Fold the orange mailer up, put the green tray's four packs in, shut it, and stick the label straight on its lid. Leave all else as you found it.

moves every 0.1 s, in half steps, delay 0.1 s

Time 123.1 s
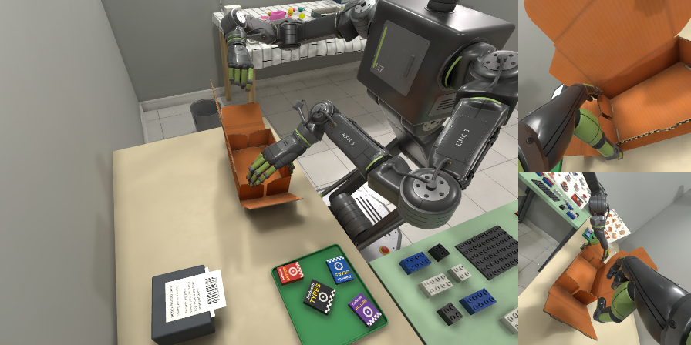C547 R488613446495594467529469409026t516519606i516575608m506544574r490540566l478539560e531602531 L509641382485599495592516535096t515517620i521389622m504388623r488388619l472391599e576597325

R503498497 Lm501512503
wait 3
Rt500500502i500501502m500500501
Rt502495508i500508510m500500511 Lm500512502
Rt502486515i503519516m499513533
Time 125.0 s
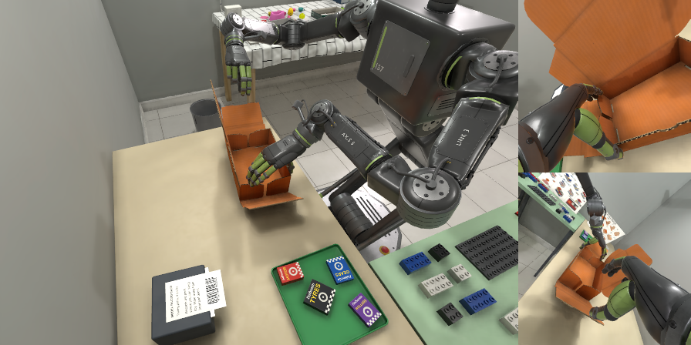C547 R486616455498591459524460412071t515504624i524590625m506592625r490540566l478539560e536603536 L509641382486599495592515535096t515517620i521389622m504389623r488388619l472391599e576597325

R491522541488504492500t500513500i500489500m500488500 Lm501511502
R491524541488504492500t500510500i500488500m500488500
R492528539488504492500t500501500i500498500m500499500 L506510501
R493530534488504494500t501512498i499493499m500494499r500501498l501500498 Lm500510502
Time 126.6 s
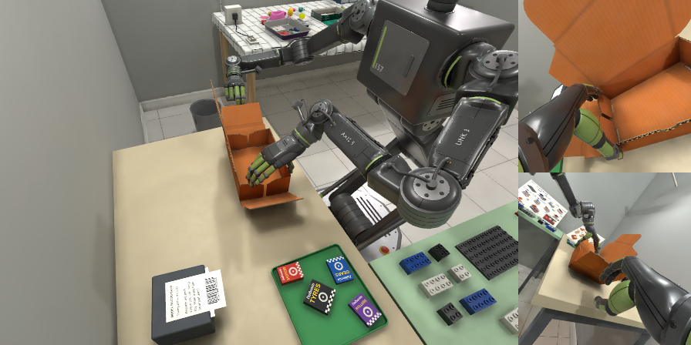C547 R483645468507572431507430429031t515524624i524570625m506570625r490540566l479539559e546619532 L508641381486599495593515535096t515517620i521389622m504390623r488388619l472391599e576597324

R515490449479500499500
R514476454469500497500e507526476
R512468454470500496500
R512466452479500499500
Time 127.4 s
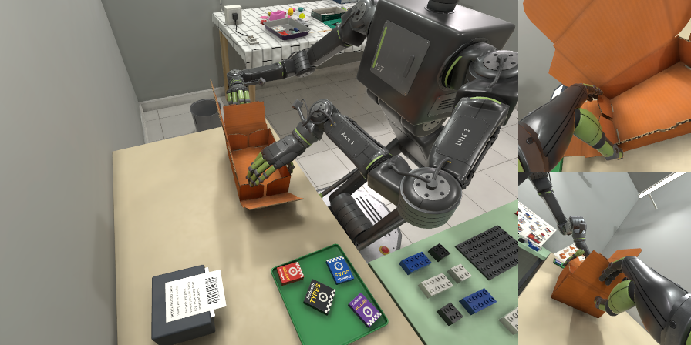C547 R489635444513557419509418444031t515524624i524570625m506569625r490540566l479539559e544625523 L508641381486599495593515535096t515517620i521389622m504389623r488388619l472391599e576597324

R511488448526490506500
R510492453524490505500m501501500e469478491
R509496459522494505500 Lm501506502
R511502465524498507500
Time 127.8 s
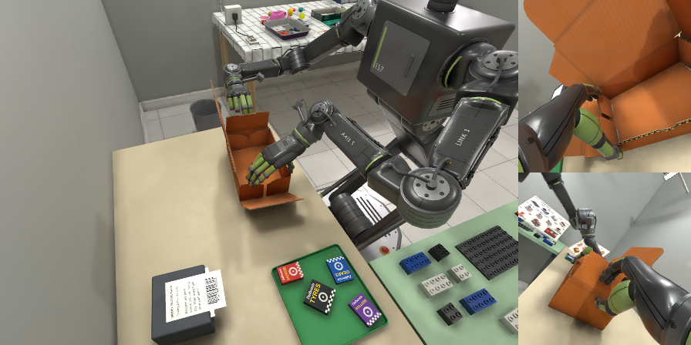C547 R490633435517569430516428432030t515524624i523567625m506569625r490540566l479539559e539622521 L508641382486599495593515535096t515517620i521389622m504389623r488388619l472391599e576597325

R511506469528500508500i500503501m500501501 Lm501507501
R510508471535500509500i501503501 Lm501507501
R507506478537500510500i501504501m499501501
R507504484537500510500 Lt501500501
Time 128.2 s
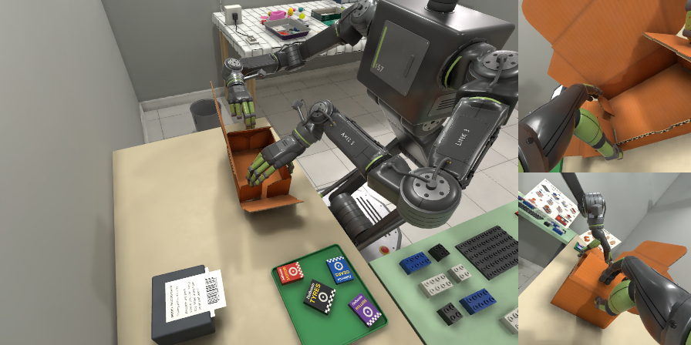C547 R492635429513585449521448417030t515524624i524568625m507569625r490540566l479539559e533616520 L508641381486599495593514535096t515517620i521389622m504388622r488388619l472391599e576597325

R505502487537500508500
R506504488537500508500
R504510489537500510500i500502500
R504518489539500512500i500501500m500502501 Lt500498500m500508502
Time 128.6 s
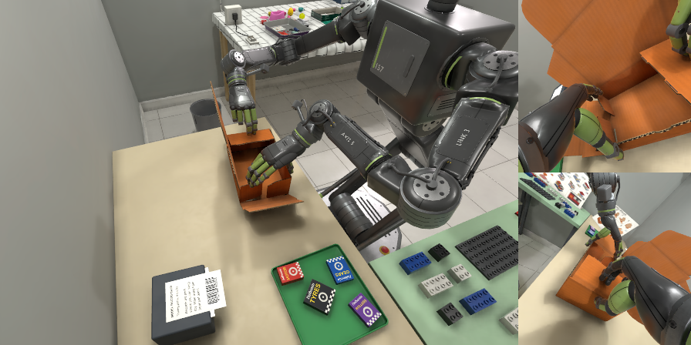C547 R492636428508595471523470407031t515524624i524571626m506569625r490540566l479539559e528611518 L508641381487599495593514535096t515519620i521389622m504388622r488388619l472391599e576597324

R504530489543500511500
R504540491545500510500i500498500
R505546493545500510500 Lm500509503
R503544497543500511500m501501501
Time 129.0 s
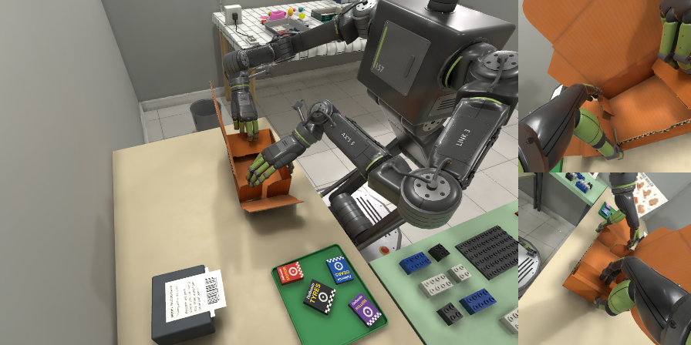C547 R492643426499600505524505403033t515523624i524571626m506572626r490540566l479539559e521606508 L508641381486599495593514535096t516518620i521389622m504388622r488388619l472391599e576597324

R502526500526500508500e486488472
Ri499499500m501499500
Rm500499500
R500500502500500500500i499498499m500498499 Lt499500500
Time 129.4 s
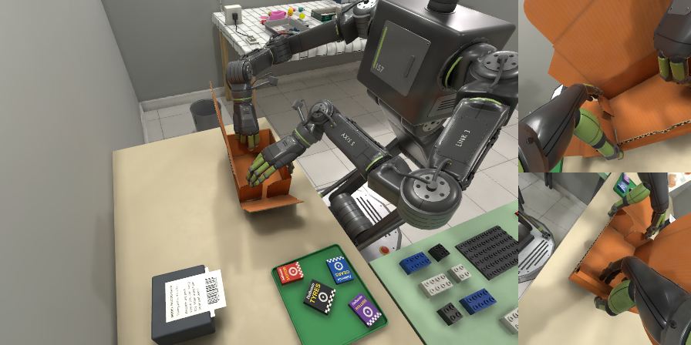C547 R492647426495598521523522405033t515523624i524571626m507572626r490540566l479539559e519604505 L509641381486599495593515535096t516517620i521389622m504388623r488388619l472391599e576597324

Rm499498499
hold
R502498500t500504500i500501500
R503500495502498500500
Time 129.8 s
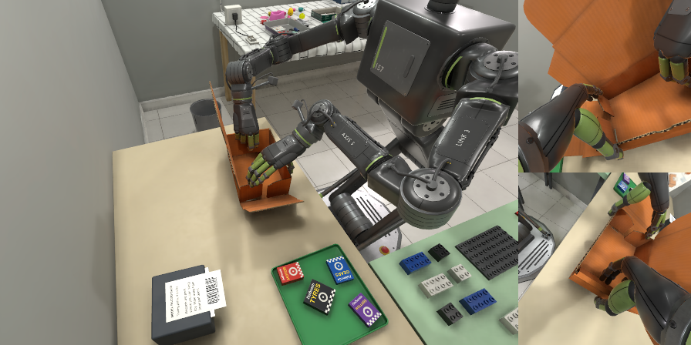C547 R492647427495598521523522405032t515524624i523570625m506571625r490540566l479539559e519604505 L508641381486599495593515535096t515518620i521389622m504388623r488388619l472391599e576597324

R504502491502496500500t500504500
R503500495t500503500i500501500
R502498502500496500500t501511497i500496499m500495498r500500499
R501498506t502524492i499489497m500489496r500500497l500500498
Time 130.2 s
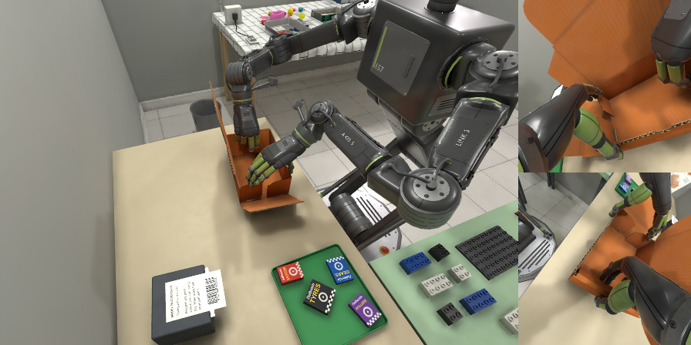C547 R493648426494597522526522406029t515526624i523571625m506570625r490540566l479539559e519604504 L508641381486599495593515535096t515518620i521389622m504388623r488388619l472391599e576597325

R499498506t503533487i498484496m500484494l501500497
R501496504t502528489r500500497
R500494502t502525490i499491498m499492498r500500497l501501497 Lm501509502
R502496500t502525489i500494498r500500497 Lt501501500
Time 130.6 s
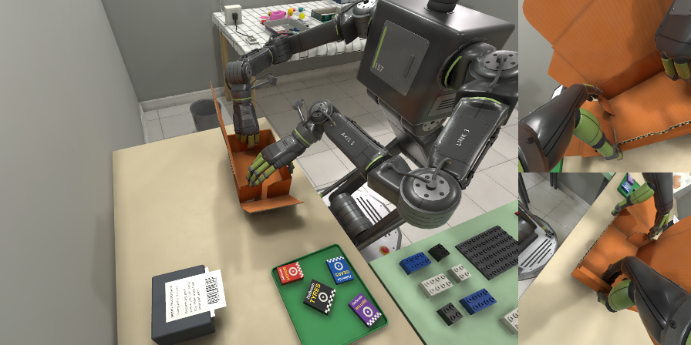C547 R492648428494597522527523406005t517538622i522558622m506557621r490542561l479539556e519604505 L508641381486599495593515535096t514518620i521389622m504388623r488388619l472391599e576597324

R502496500t502525488i500493498m500494499r500501497l500500498
Rt501525489i499491498m500492498r500501497l500500498
Ri499490497m500491497l500500498
R502500498t501526488i499489497m500490497r499501497l500501498 Lt501499500
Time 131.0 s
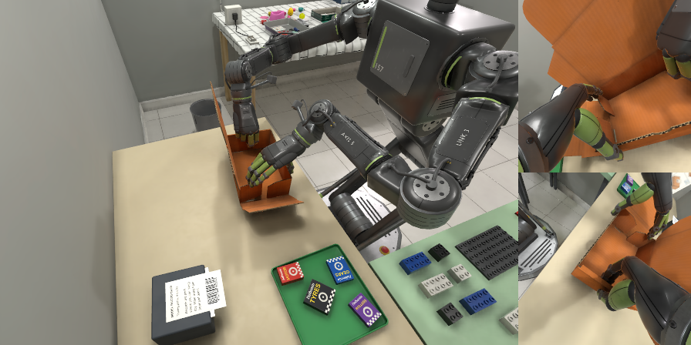C547 R492647428494597522526522406004t517539622i522559623m506558623r490542558l479540553e519604505 L508641381486599495593515535096t515519620i521389622m504388623r488388619l472391599e576596324

R502504498 Lm500509502
R502506498
R502510500l500501499
R502512500
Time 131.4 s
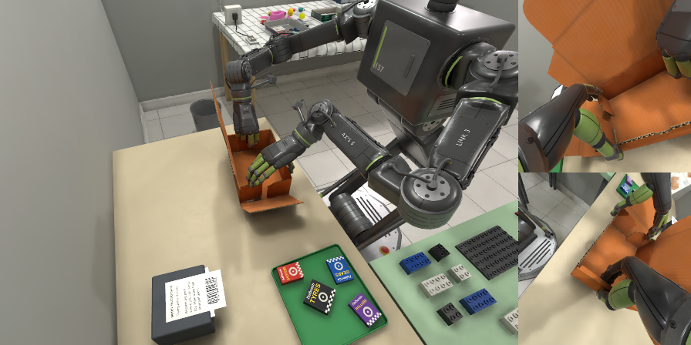C547 R492647428494598521526522406004t517538623i523557624m507557623r490543556l478541552e519604505 L508641381486599495593515535096t515518620i521389622m504388623r488388619l472391599e576596324

R502514500 Lm501510502
Lt500499501
Lm501509502
Rt500528486i499492496m499492497
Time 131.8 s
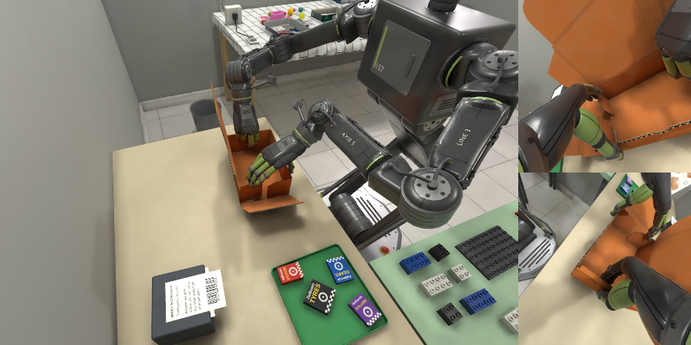C547 R492647428494598521526522406004t517538623i523557623m507557623r490543556l478541551e519604505 L509641381486599495593514535096t515518620i521389622m504390622r488388619l472391599e576597324

Lt500499500
Lm500508502
Lt500499500
Lt500499500
Lm500507502
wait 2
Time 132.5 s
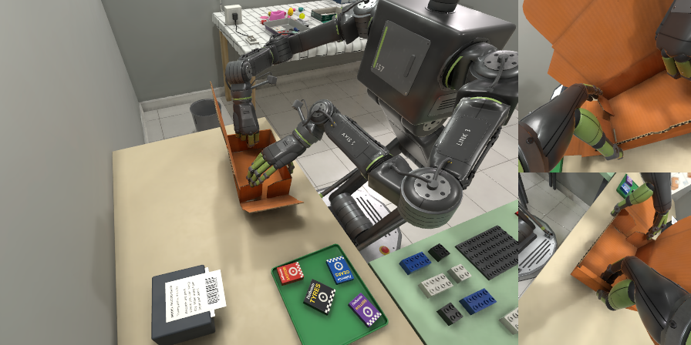C547 R492648428494598521526522406004t517538623i523557623m507557623r490543556l478541551e519604505 L509641381486599495593514535096t515517620i521389622m504389622r488388619l472391599e576597324

R502518500t499526487i498493498m499493498
R502522500500500500500t499525488m499494498
R502526502t502523490m499492497
R500530502500500498500t502523490m500493497 Lm501507502
R500532502500500498500t502522490i499494498
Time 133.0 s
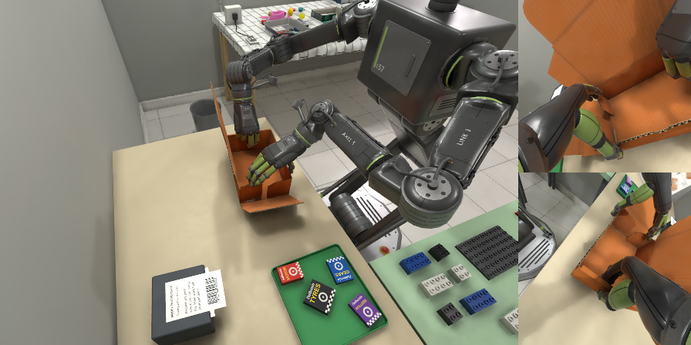C547 R492648428493598520526521406004t516538623i522557623m506556622r490543556l478541551e519605505 L509641381486599495593514535096t515517620i521389622m504389623r488388619l472391599e576597325

R500530502500500498500t502522491m500494498
Ri500495499
Rt501522491
Ri500496499 Lm500507502
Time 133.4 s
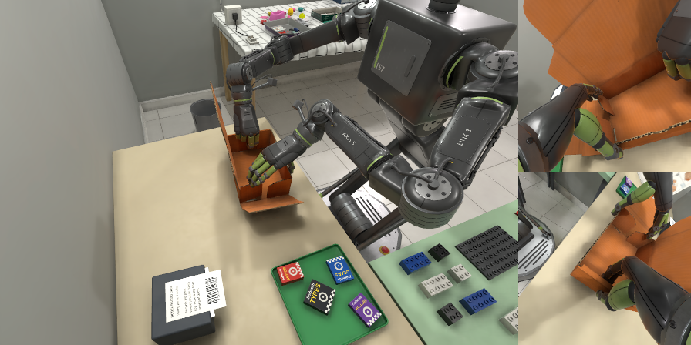C547 R492649427493598518526519405004t517536623i523556623m506555622r490543554l478541550e520605506 L509641381486599495593514535096t515517620i521389622m504389623r488388619l472391599e576597325

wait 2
R501528504501500496500t501521492i499497499m499496499
R501530504
R501532504t501520492
R501534504499502496500m500497499
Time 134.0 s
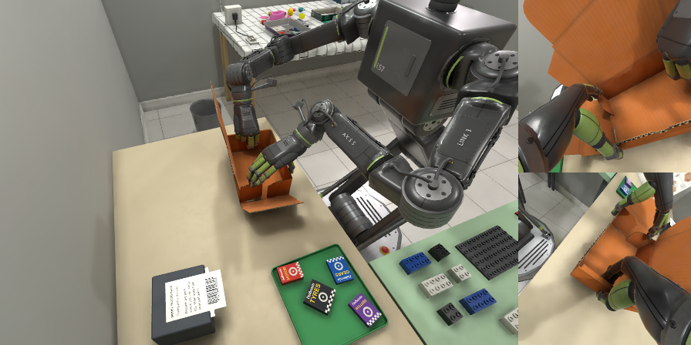C547 R492650427493598518527519406004t517536623i522556623m506555622r490543554l478541550e520606506 L509641381486599495593514535096t515517620i521389622m504388623r488388619l472391599e576597325

R501536504
R501536506
Ri500498499 Lm500507502
hold
hold
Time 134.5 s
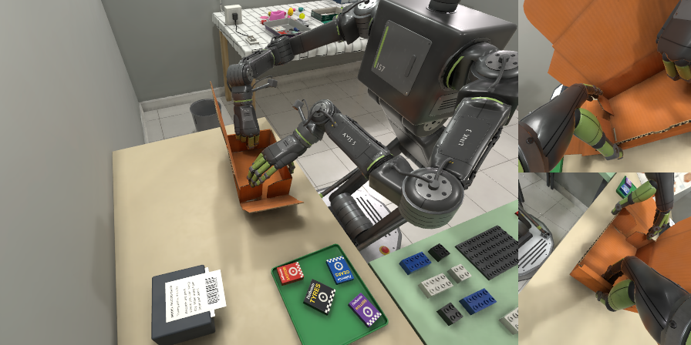C547 R492650427492598517526519405005t517535623i522555622m506554622r490543553l478541550e520606506 L509641381486599495593514535096t515517620i521389622m504388623r488388619l472391599e576597325

R501536506499502494500t502528488i499495498m500495498
R501538506t502530486i499494497m500494497
R502540508t502531486
R502542508498502492500i499494498 Lm500508502
hold
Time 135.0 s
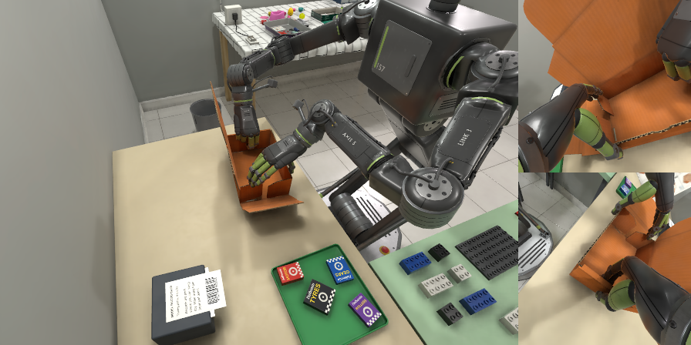C547 R492650427492598516526518405004t517535624i522554622m506553621r490543553l478541550e520606506 L509641381486599495593514535096t515517620i521389622m504388623r488388619l472391599e576597325

R502544508
hold
hold
hold
hold
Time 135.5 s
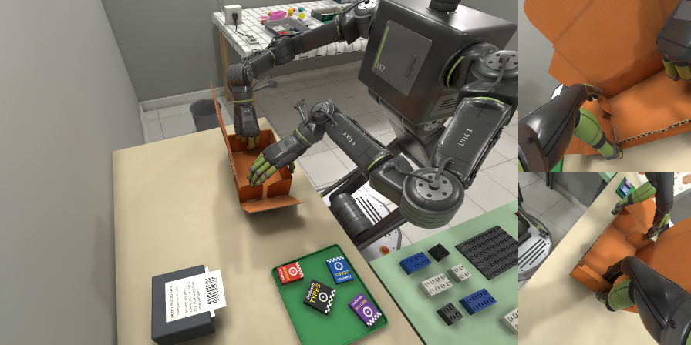C547 R492650427492598516527517405004t517534624i522553622m506553621r489543552l478541550e521606506 L509641381487599495593514535096t515517620i521389622m504389623r488388619l472391599e576597325

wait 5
Lm501506502
hold
Lm501506501
hold
L500496502
L500476502
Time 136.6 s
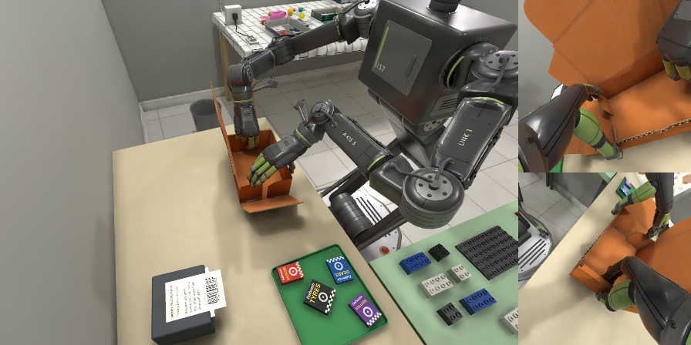C547 R492650427492598516527517405004t517534624i522553622m506553621r489543552l478541550e521606506 L509641381487599495593514535096t515517620i521389622m504389623r488388619l472391599e576596324

L496462501m500504501
L496456501m499497500
L500458510500510500500m499495499
L505460521500524502500m500495499
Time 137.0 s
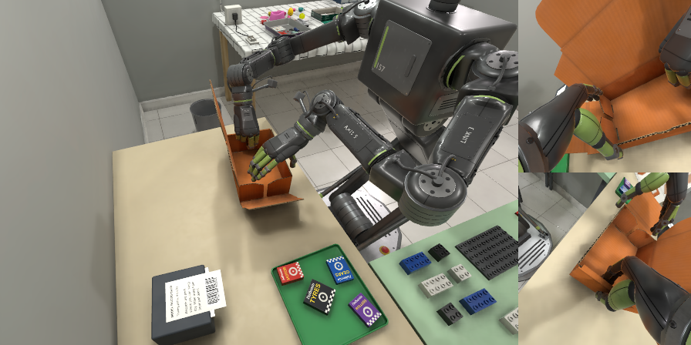C547 R492650427492599515526516405004t517534624i522553622m506553621r490543552l478541550e521606507 L510633382488599496593513534096t515517620i521389622m504393624r488388619l472391599e575593324

L508464527500530502500m500497499
L508464527500532502500e505472487
L506464527498532502500
L509464529498532502500
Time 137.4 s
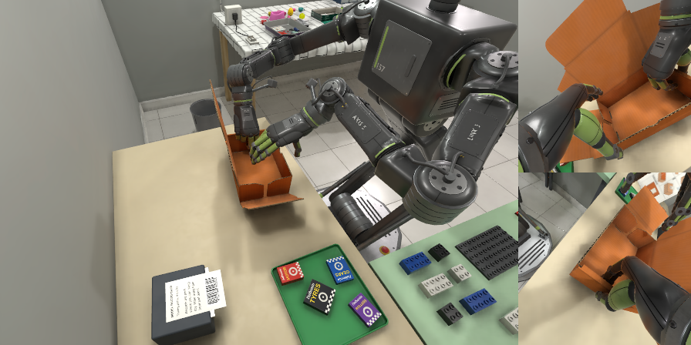C547 R492650427492599515526516405004t517534624i522553622m506553621r490543552l478541550e521606507 L512626387486599499598515516096t515517620i521389622m504389623r488388619l472391599e575589322

L509464529501532504500
L506464527501532504500
L504476518500522502500
hold
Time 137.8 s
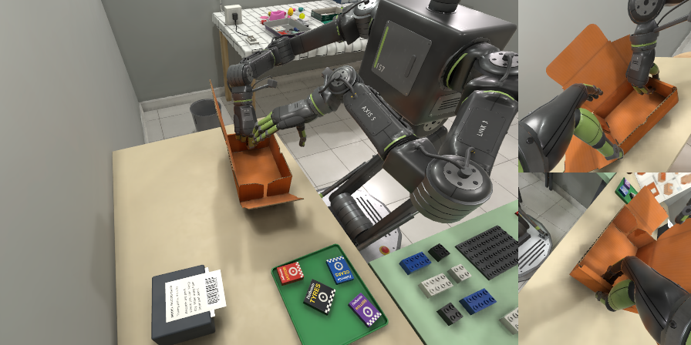C547 R492650427492599515526516405004t517534624i522553622m506553621r490543552l478541550e521606507 L515618394483598501598517492096t515517620i521389622m504389623r488388619l472391599e576584320

hold
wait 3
L494504499
L491504498
hold
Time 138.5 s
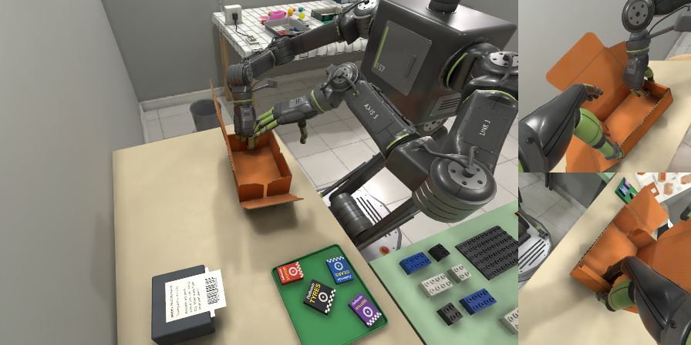C547 R492650427492599515526516405004t517534624i522553622m506553621r490543552l478541550e521606507 L515617394482598502598518488096t515517620i521389622m504389623r488388619l472391599e577584320

hold
L496502499
hold
Li500501500l500499499
Lt500499501i501502501m500501500r500509502l499500500
Lt500498502i502503502m501502501r500541498l501521508
Lt500496502i502504502m502504502r501567473l505554499
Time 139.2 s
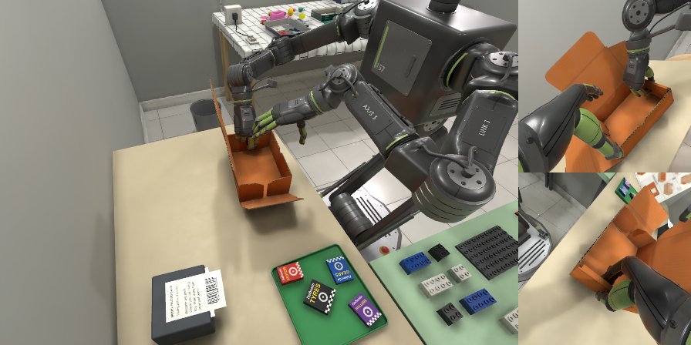C547 R492650427492599515526516405004t517534624i522553622m506553621r490543552l478541550e521606507 L514617394482598502598518488096t515517620i521390622m504389623r488390619l472392600e577584320

Lt500496502i502504502m502504502r502557454l507565472
Lr501527453l505543455
Lr500505475l502514465
Lr501500494l500501486
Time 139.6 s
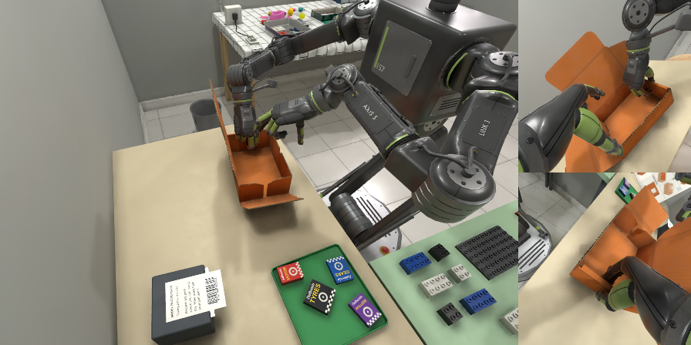C547 R492650427492599515526516405004t517534624i522553622m506553621r490543552l478541550e521606507 L514617394482598502598518488096t515513623i524394624m506393625r489461572l479462570e577584320

Lr501500498l501500497
L500502516502500498500t500488501i500511501m500513500r501499497l500499497
L504506546i500512501
L507510570500500498500t500487501i500512500m500513500l500499498
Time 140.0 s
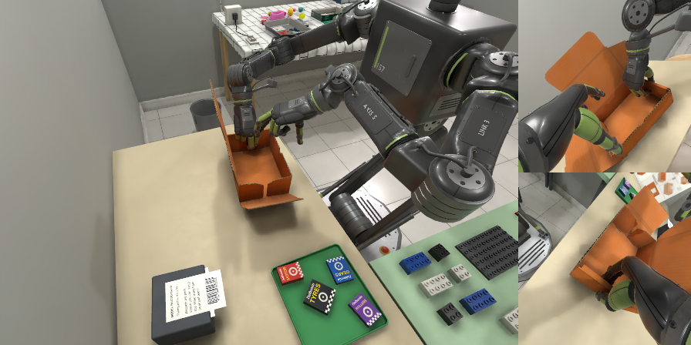C547 R492650427492599515526516405004t517534624i522553622m506553621r490543552l478541550e521606507 L515617395483598503598517488096t515510624i524398625m506397625r490460568l479462562e576584320

L507512576499500496500i500504500e443506556
L504516573i500503500e448506559
L499522570500500498500i500502500e453510558
L496530566500502498500t500506499i500502500m500503500e460520560
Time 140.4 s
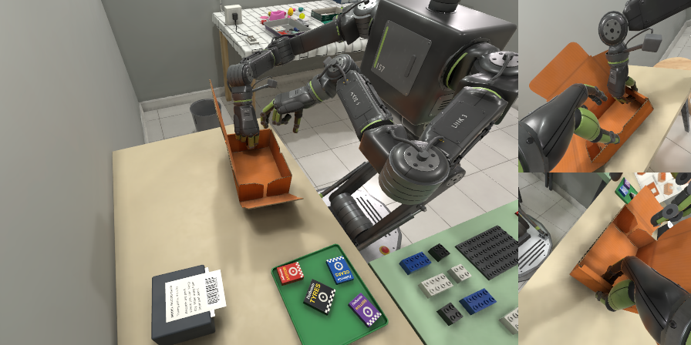C547 R492650427492599515526516405004t517534624i522553622m506553621r490543552l478541550e521606507 L517619411485599502598516488071t515496626i524409626m506410625r490459566l479461560e565586332

L491538559t500492501i500508500m500508500r500500498l500500498e469524554
L487548550500500498500t500496500i500502500m500502500r500501500l500500499
L484558538t501485499i500505500m500505499r500500498l500500498
L487552523t500503499i500496500m500496500r500500501l500500501
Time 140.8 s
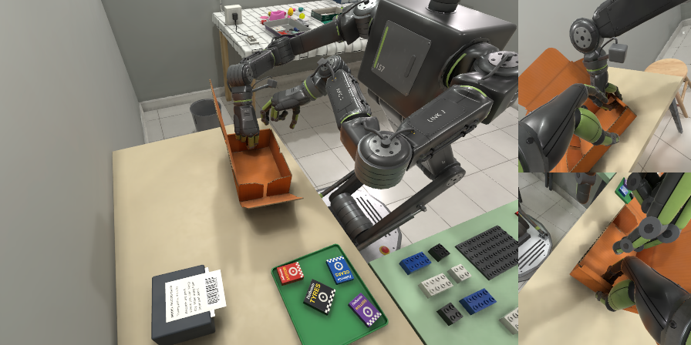C547 R492650427492599515526516405004t517534624i522553622m506553621r490543552l478541550e521606507 L516629425486599502598514488063t515492625i524414626m506414625r490460565l478461559e557593346

L492526508
Lm500495501
L497500497
hold
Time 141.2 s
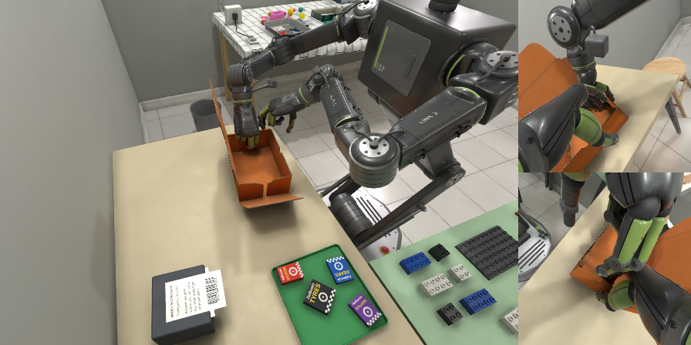C547 R492650427492599515526516405004t517534624i522553622m506553621r490543552l478541550e521606507 L515634427486599502598514488068t515495625i524411626m506411625r490460566l478461560e557595347

hold
hold
L498498498
hold
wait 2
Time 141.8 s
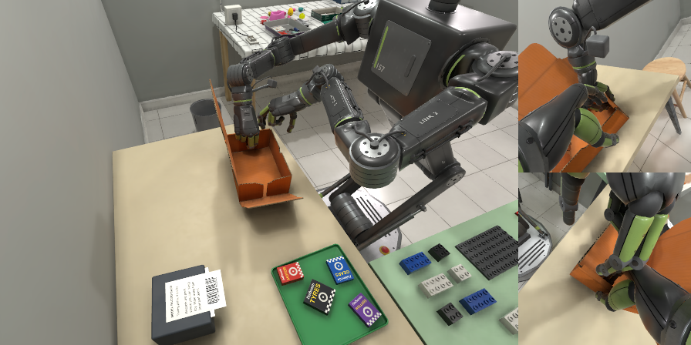C547 R492650427492599515526516405004t517534624i522553622m506553621r490543552l478541550e521606507 L515633427486599502598514488070t515496625i524411626m506411626r490460566l478461560e557595347

L492516502
L490528502502502498500
L492528502
L496520499500500500500
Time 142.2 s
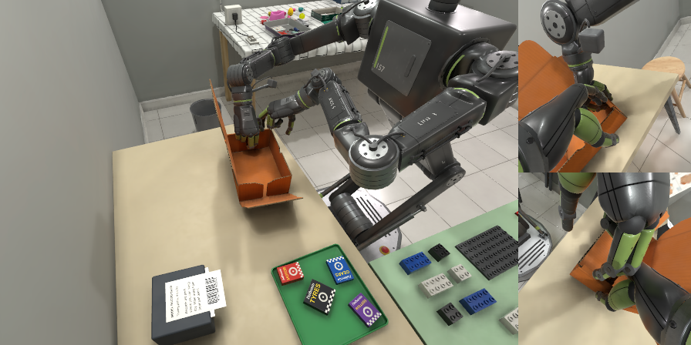C547 R492650427492599515526516405004t517534624i522553622m506553621r490543552l478541550e521607507 L514637428487599502598514487070t515496625i524411626m506411626r490460566l478461560e557596347

L497516495
L498520492
L499526488
L499532486
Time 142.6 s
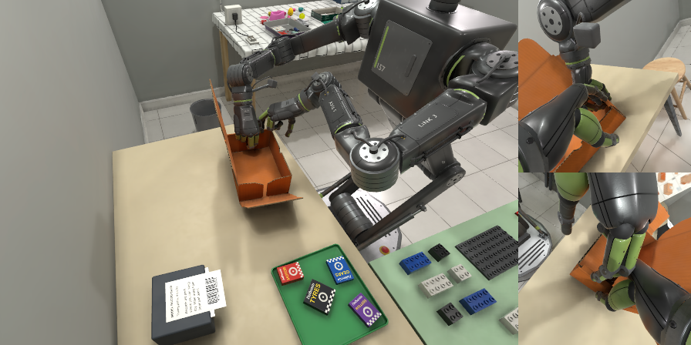C547 R492650427492599515526516405004t517534624i522553622m506553621r490543552l478541550e521607507 L514638428484599503598516487071t515496625i524409625m506411626r490460566l478461560e558598347

L497538486e506506492
L497540484i498504501
L495536485i497507501
L497534486i496509502
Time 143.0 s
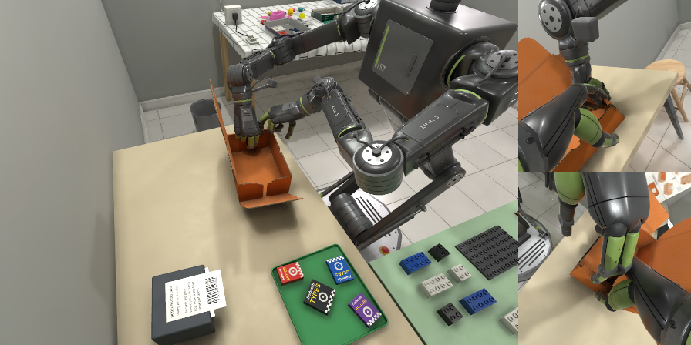C547 R492650427492599515526516405004t517534624i522553622m506553621r489543552l478541550e521606506 L514640428481598505597519486073t515496625i526405624m506410626r490460566l478461560e560599345

Li495510502
Li495512502
Li495513501
Rt502529488i500496499m499496499 L495534485i495514501
Rt501527488i500497499m499497499 L497536484i495515501
Li495515501
